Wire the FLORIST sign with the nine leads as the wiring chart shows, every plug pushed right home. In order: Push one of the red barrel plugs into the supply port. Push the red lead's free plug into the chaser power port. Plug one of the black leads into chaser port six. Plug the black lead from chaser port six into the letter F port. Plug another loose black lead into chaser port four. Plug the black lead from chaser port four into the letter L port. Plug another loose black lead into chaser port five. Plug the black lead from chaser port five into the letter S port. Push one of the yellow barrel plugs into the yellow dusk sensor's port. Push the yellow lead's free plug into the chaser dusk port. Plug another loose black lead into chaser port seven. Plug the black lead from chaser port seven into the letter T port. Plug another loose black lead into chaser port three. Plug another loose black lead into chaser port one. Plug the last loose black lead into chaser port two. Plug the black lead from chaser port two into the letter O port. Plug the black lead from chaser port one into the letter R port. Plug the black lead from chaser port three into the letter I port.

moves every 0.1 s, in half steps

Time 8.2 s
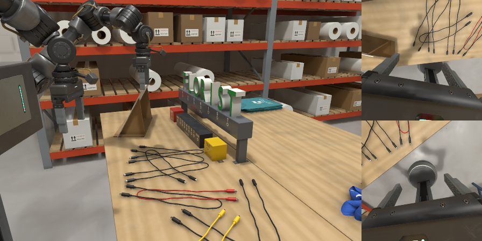C518 R418568431500600500497500400110e387466381 L459558528500600500497500400110e401483555

hold
R500498500 L500496500
R500490500e500490500 L500490500e500490500
R500480500e500480500 L500480500e500480500
R498468500e500468500 L498470500e500468502
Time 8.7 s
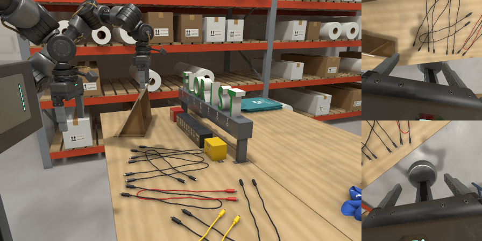C518 R418566431500600500497500400110e387464381 L459556528500600500497500400110e401481554

R498462500e500460500 L498462500e500462500
R500452500e498454498 L500450500e500454498
R500444500e494452498 L500442500e498450496
R500446500e496452498 L500448500e498452496
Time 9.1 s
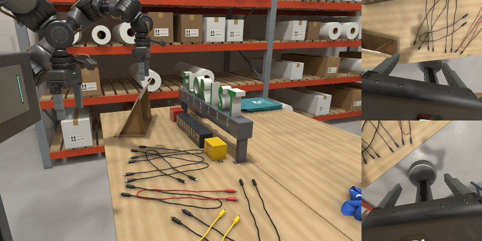C518 R418557431500600500497500400110e386455381 L459547528500600500497500400110e401472554

R500450500e498454500 L498450500e498452498
R500454500e500456500 L500454500e500454500
R500454500e500454500 L500454500e500456500
R500458500e500456500 L500458500e502456500
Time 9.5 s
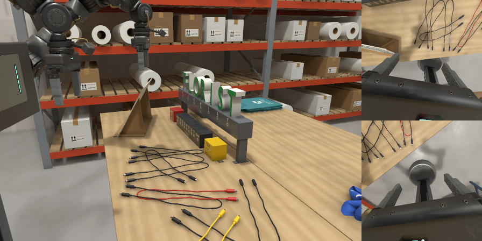C518 R418547431500600500497500400110e386446381 L459537528500600500497500400110e401463554

R498456500e500456500 L500456500e500456500
R498458498e500456500 L500456500e500456500
R500458498e502456500 L500456498e500456500
R500456500e502456500 L498456498e500456500
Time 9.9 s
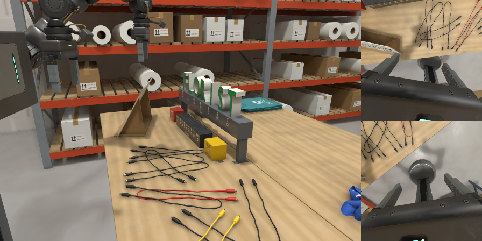C518 R418539431500600500497500400110e386437381 L459528528500600500497500400110e401454554

R500456500e502456500 L500456500e500456502
R500454500e500454500 L500454500e500454500
R500454500e500454500 L500454500e500454500
R500454500e500454502 L500456500e500454500
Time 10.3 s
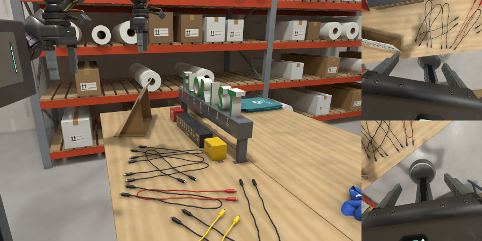C518 R418530431500600500497500400110e386429381 L459519528500600500497500400110e401445554

R500456500e500454500 L500456500e500456502
R498456500e500456500 L498456500e500456502
R500454500e500454500 L500452500e500454500
R500452500e500454500 L500452500e500454500
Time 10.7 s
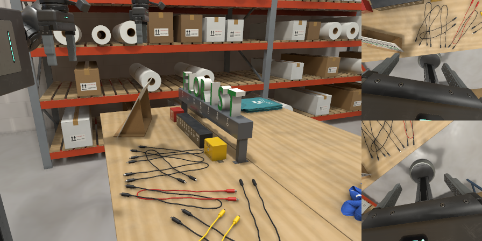C518 R418520431500600500497500400110e386419381 L459510528500600500497500400110e401436554

R500456500e500454500 L500456500e500456500
R498456500e500456500 L498456500e500456500
R500456500e500456500 L500456500e500456500
R500458500e502456500 L500458500e500456502
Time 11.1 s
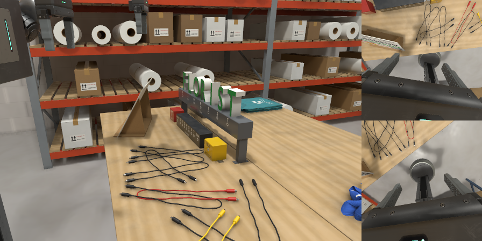C518 R418512431500600500497500400110e386411381 L459501528500600500497500400110e401428554

R500466500e506458502 L500466500e502460504
R500474500e508466503 L500474500e504466504
R500484500e504478500 L500484500e502480502
hold
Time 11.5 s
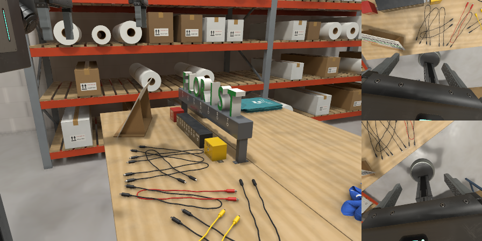C518 R418506431500600500497500400110e387404382 L459496528500600500497500400110e401421555

hold
hold
hold
hold
hold
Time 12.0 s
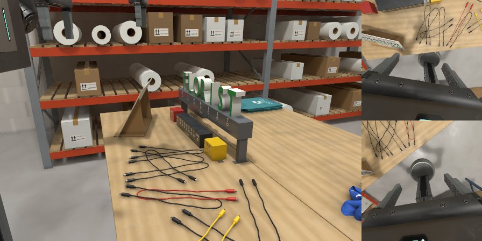C518 R418506431500600500497500400110e387404382 L459496528500600500497500400110e401421554

B504500498
B511500493
B521500487
B531499481
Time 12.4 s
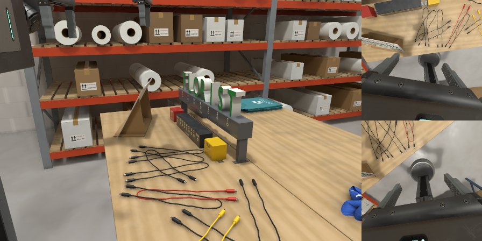C518 R422505429501600500495500400110e390404380 L465495525501600499495499400110e408421553

B540499475
L513504493 B548499471
R506502495 L508502495 B554498468
B560498463
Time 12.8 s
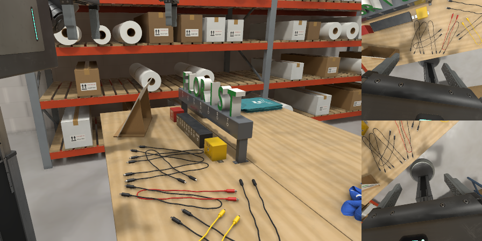C518 R442506418500600500486500401110e403404374 L494496509500600499485499401110e435421544

B565498461
B568498459
B569497457
B569497457
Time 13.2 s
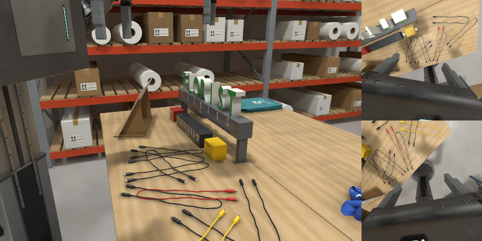C518 R465506402500600500473500404110e421404362 L529496485500600499473499404110e474421527

B568497459
B565497461
B562498463
B556498468
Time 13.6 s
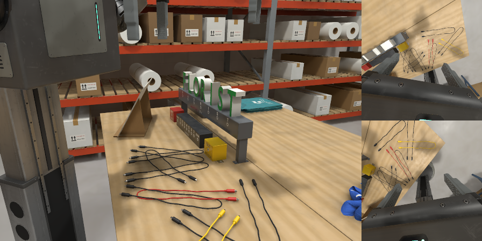C518 R484506385500600500464500407110e438404348 L556496462500600500463500407110e510421506

B549498470
B541499475
B533499481
B524499486
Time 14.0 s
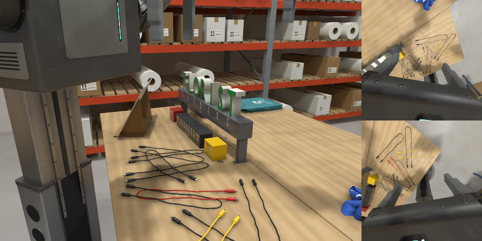C518 R497506370500600500456500410110e447404339 L575496441499600500456500410110e531421491

R494496505 L491496507 B515499491
B506500499
B500500509
B499500523
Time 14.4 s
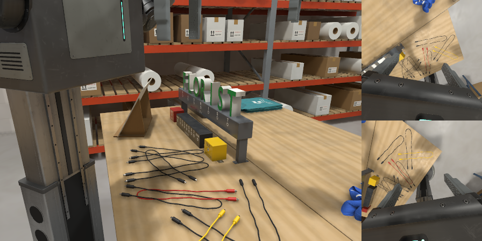C518 R500506369500600500456500410110e450404337 L577496440500600500456500410110e535421489

R498498506 B500500537
L502500504 B500500550
R506502502 B500500561
L504502504 B500500569
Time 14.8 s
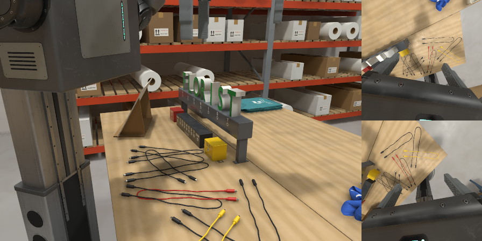C518 R508506383500600500472500404110e463404342 L573496466500600500472500404110e525421504

R500500504 B500500574
B500500574
B500500571
B500500566
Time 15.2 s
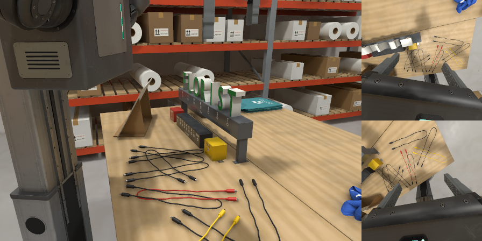C518 R515506404500600500493500400110e481404353 L560496499500600499493499400110e507421525

B500500557
R500500496 B500500546
B500500533
L500498496 B500500518
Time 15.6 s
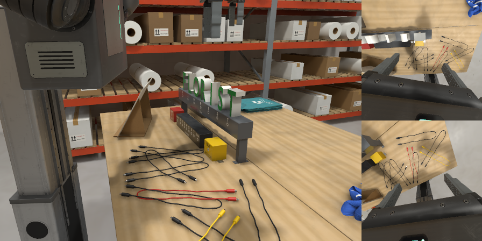C518 R518506415500600500505500400110e491404362 L552496514500600499505499400110e492421536

R498500496 L500498494
R500500494
hold
hold
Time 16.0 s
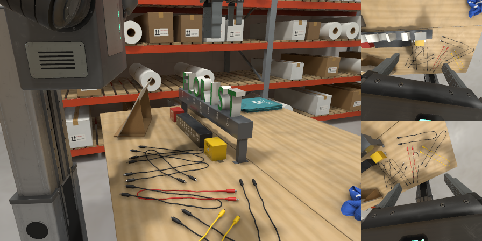C518 R518506415500600500506500400110e492404363 L551496514500600500506500400110e491421536

hold
hold
hold
hold
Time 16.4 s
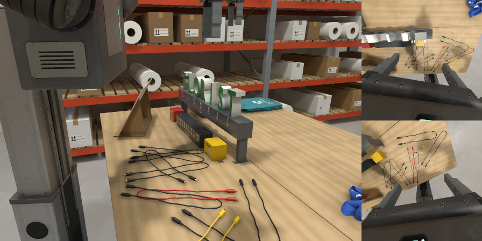C518 R518506415500600500506500400110e492404363 L551496515500600500506500400110e491421536

hold
L507512493498500498500
L515526485496502498500
L530550476494504496500
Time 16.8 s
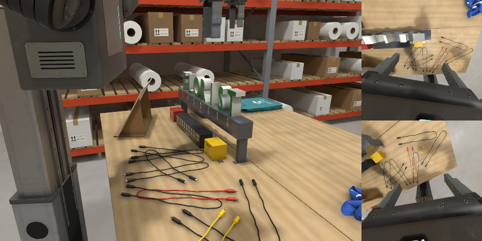C518 R518506415500600500506500400110e491404363 L552498513501600499505499400110e492422537

L543570467491506493500
L554590456489508491500e553570518
L561602447487508489500e561588519
L565610443487508487500e563598513
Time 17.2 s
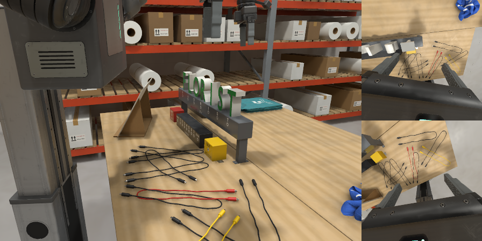C518 R518506415500600500506500400110e492404363 L563517504507599491499491400110e502435539

L563610443485508487500e556590503
L551608440487504487500
L538606433487500487500
L516602425489490487500
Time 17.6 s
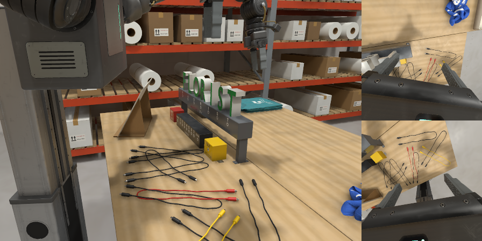C518 R518506415500600500506500400110e492404363 L573538492514597482497483402110e513451539

L499602418489482489500
L483602414487476491500e529572488
L475600412487474493500e528570482
L471600409487472493500e528590482
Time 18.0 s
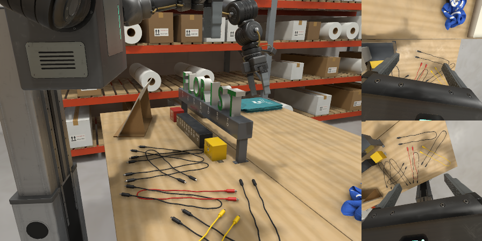C518 R518506415500600500506500400110e491404363 L570558475523595478512475404110e519466536

L470600407487472493500e528622478
L469600411486474495500e515670487
L467602415488478495500e502696476
L462604429496486498500e495670459
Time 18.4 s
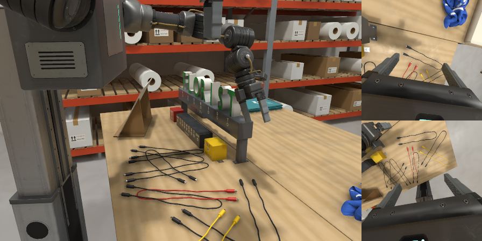C518 R518506415500600500506500400110e491404363 L564578458529592475526467409110e522496532

L455608438506496502500e499618440
L446610449517512507500
L437614459527524512500
L434616468531532517500
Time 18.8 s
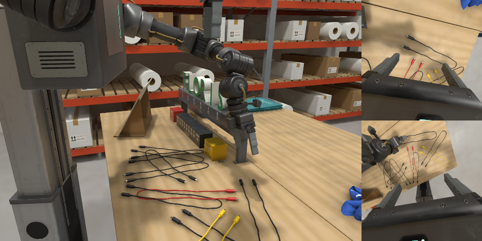C518 R518506415500600500506500400110e492404363 L555598450523596483522478405110e523515518

L436614477531534519500
L445602483527532518500e497540411
L455586488521526516460e494534423
L472562494513516509460e492526449
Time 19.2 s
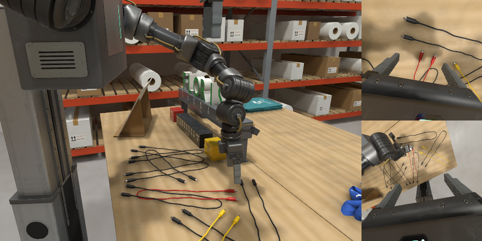C518 R518506415500600500506500400110e492404363 L544618446509600497502497400110e522524501

L484540497506508504460
L494518500502504502460
L498506500500502500460
L500500500500500500460
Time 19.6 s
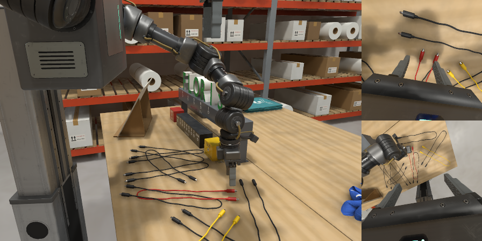C518 R518506415500600500506500400110e492404363 L542624445507600500498500400052e521526497

L500500500500500500463
hold
hold
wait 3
L500504500
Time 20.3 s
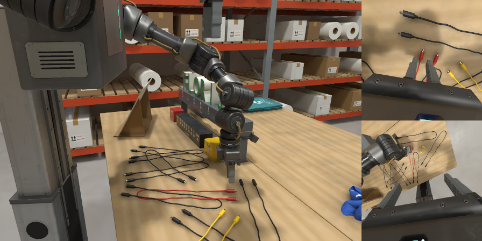C518 R518506415500600500506500400110e492404363 L542624445507600500498500400022e521526497

L500510500
L498520500
L498526500
L498532502500502500500
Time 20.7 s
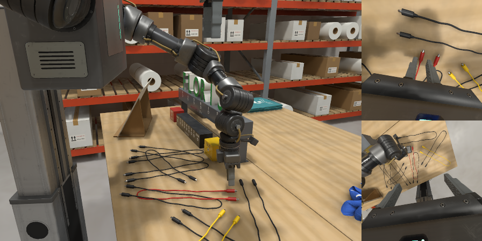C518 R518506415500600500506500400110e492404363 L542627445507600500498500400022e520528496

L500532500
L500528500
L498522498
L500514500
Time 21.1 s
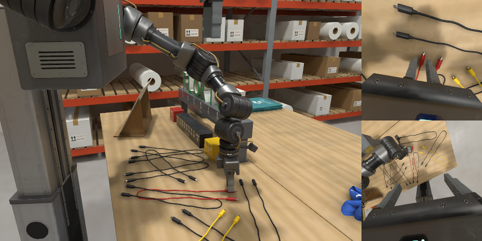C518 R518506415500600500506500400110e491404363 L541633445507600500497500400022e519532494

L500510500
hold
hold
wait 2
L500504500
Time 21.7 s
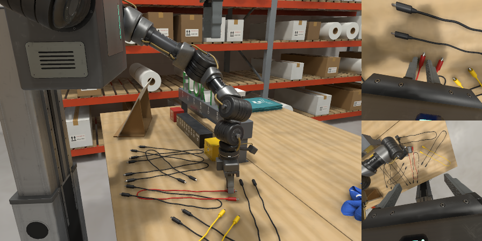C518 R518506415500600500506500400110e492404363 L541634445507600500497500400022e518532494

L500508500
L500510500
L500508500
L500508500
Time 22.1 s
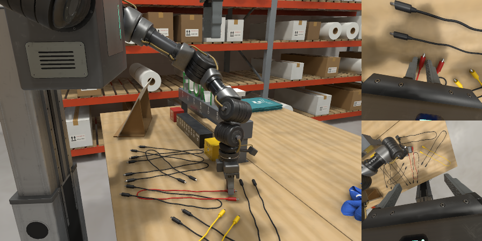C518 R518506415500600500506500400110e492404363 L542636445507600500497500400022e518533493

L498508500
L500500500
hold
hold
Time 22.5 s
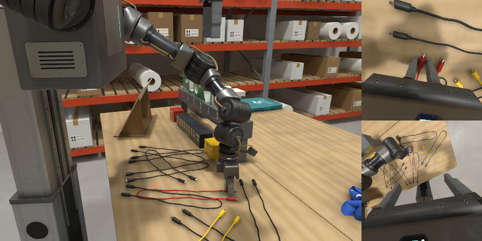C518 R518506415500600500506500400110e492404363 L541636445507600500497500400022e518534493

hold
hold
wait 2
L498498502500502498500
L498498502500504498477
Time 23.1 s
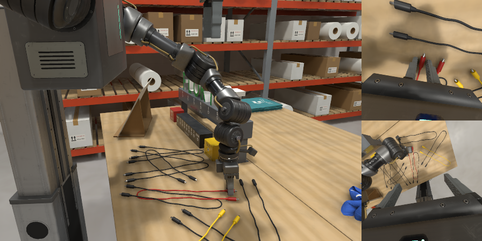C518 R518506415500600500506500400110e492404363 L541636445507600500496500400022e518534493

hold
hold
hold
hold
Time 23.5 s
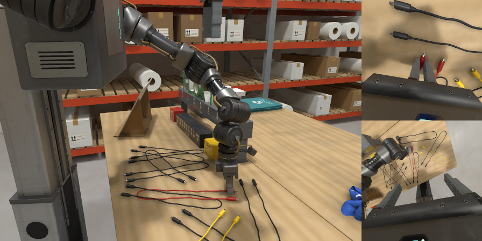C518 R518506415500600500506500400110e491404363 L541636446508600500496500400010e518533494

hold
hold
L500494500
L500484500
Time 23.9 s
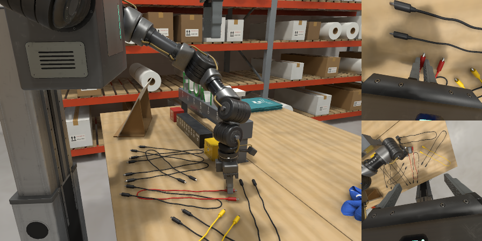C518 R518506415500600500506500400110e492404363 L541635446508600500496500400010e518533494

L500468500
L498454502
L495442514
L489440531502498502500
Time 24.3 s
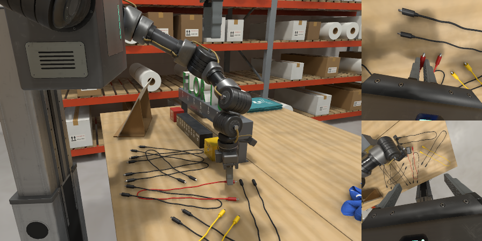C518 R518506415500600500506500400110e492404363 L541627446508600500495500400010e520529498

L479448558504496502500
L471460582506494502500e504472575
L461476607508494503500e495478590
L458488621508494505500e484484599
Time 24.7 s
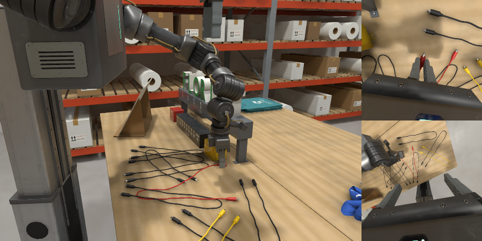C518 R518506415500600500506500400110e492404363 L535619464507600504499504400010e521524512

L453494631510492505500e475488604
L455494629510492505500e469486602
L453494631510492503500e464484601
L455494631508494503500
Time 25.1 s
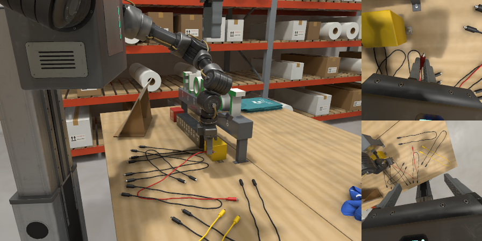C518 R518506415500600500506500400110e492404363 L526617490504599510504510401010e515521533

L455492629508494503500
L455492629510492503500
L455494629510492503500
L455494629508492503500e437472585
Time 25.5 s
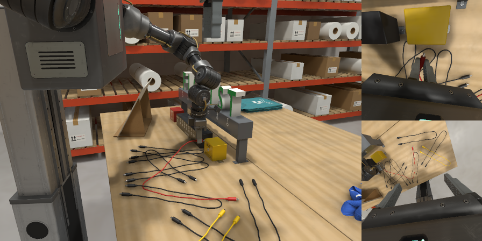C518 R518506415500600500506500400110e492404363 L518616512502599515508515402010e504518552

L453492629508494503500
L453492629510494501500
L455492627510494501500
L455494629510492501500
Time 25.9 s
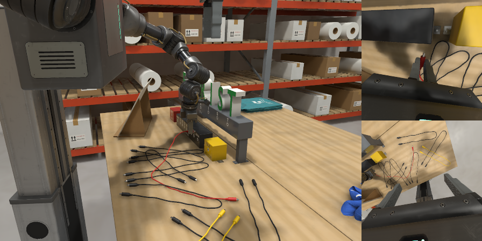C518 R518506415500600500506500400110e492404363 L508615541500598522513522403010e489512569

L455492629508492501500e415468561
L455492629508492501500e417462555
L455492629510494501500
L455492629510494501500
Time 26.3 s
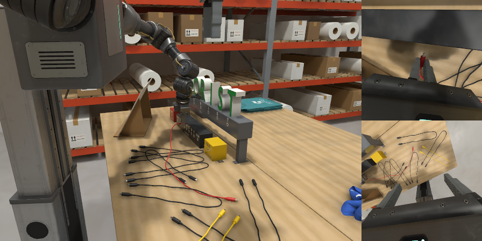C518 R518506415500600500506500400110e492404363 L499613566498596528517528406010e472505580

L455492629510494501500
L455490631508492501500
L455492629510492501500
L453492629510492501500
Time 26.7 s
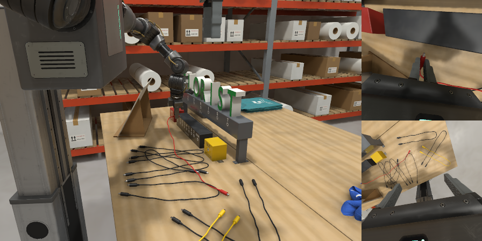C518 R518506415500600500506500400110e492404363 L491612589496594532522533408010e457500586

L455492629510494501500
L455490631510494499500
L455492629510494499500
L458492625510494499500
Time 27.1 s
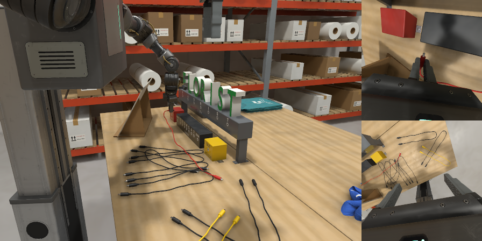C518 R518506415500600500506500400110e492404363 L482610615494592538526538411010e448498588

L462496617508494501500
L469500608506494500500e506504499
L479506589e518508496
L488508567504500498500
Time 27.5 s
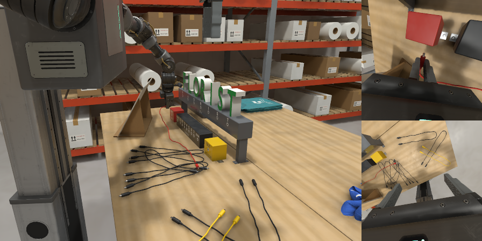C518 R518506415500600500506500400110e491404363 L475611638493591541529542414010e448498588

L492508544
L496506526502500500500
L499502512
hold
